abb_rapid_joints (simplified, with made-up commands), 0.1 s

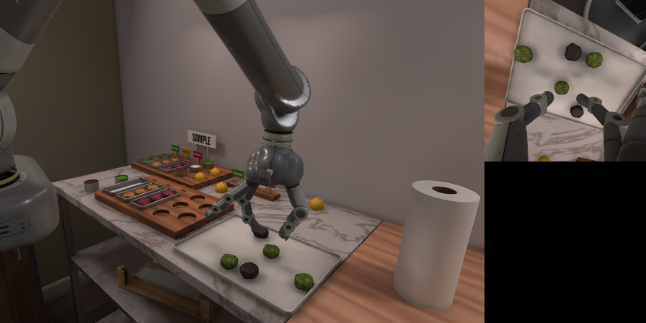R joints 57 37 40 109 -45 54 -134, 523 -209 76, -2 3 -100, -49 87 3, 42, tips 0 -34 176, 30 125 156, 0 31 178, -30 125 157. Torso joints 692. Base. Camera 85 -621 392, 63 73 -28, 76 -65 3
MoveAbsJ [56.8,37.0,40.0,109.2,-45.1,54.4,-133.7], v10, fine, tool0;
g_MoveTo 41.6;
Set_thumb [0.0,-33.6,176.3];
Set_index [30.3,125.0,156.5];
Set_middle [0.0,31.3,178.2];
Set_ring [-30.3,124.6,156.9];
Set_torso [692.1];
Set_base [0.0,0.0,0.0];

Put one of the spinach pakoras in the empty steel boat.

MoveAbsJ [56.5,37.6,39.4,108.8,-45.6,53.8,-133.4], v80, fine, tool0;
g_MoveTo 41.5;
Set_thumb [0.0,-32.9,176.2];
Set_index [30.3,125.5,155.9];
Set_middle [0.0,30.7,178.1];
Set_ring [-30.3,124.8,157.4];
Set_base [0.2,0.0,0.0];
